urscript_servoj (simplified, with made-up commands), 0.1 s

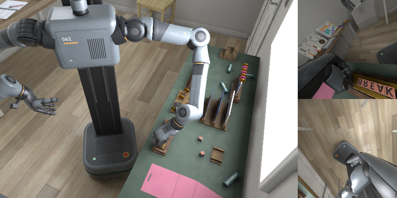R joints -35 65 13 134 -87 87 -64, 249 -181 215, -9 91 -39, -20 -40 -89, 96, tips 17 -13 122, 29 106 123, 6 107 125, -18 107 121. L joints 19 85 -59 96 -48 41 83, 417 301 65, 1 -1 -100, -23 97 -1, 17, tips 17 -28 124, 25 -61 124, 6 -61 125, -14 -43 56. Torso joints 718. Base. Camera 975 137 1009, -66 12 -74, 15 99 2
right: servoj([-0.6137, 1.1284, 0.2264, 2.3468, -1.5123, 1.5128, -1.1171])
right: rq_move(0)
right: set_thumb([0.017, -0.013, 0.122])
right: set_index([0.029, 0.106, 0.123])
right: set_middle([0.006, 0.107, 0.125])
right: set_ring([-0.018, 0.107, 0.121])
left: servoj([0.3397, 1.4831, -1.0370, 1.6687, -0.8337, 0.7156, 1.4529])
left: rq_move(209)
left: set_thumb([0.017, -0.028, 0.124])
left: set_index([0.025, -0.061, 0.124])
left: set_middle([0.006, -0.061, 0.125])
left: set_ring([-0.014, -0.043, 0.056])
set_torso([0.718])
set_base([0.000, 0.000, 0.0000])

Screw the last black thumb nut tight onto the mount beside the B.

right: servoj([-0.6127, 1.1287, 0.2257, 2.3466, -1.5122, 1.5128, -1.1164])
left: servoj([0.3415, 1.4728, -1.0398, 1.6574, -0.8368, 0.7217, 1.4434])
left: rq_move(248)
left: set_thumb([0.019, -0.046, 0.119])
left: set_index([0.024, -0.054, 0.122])
left: set_middle([0.006, -0.052, 0.121])
left: set_ring([-0.013, -0.043, 0.056])
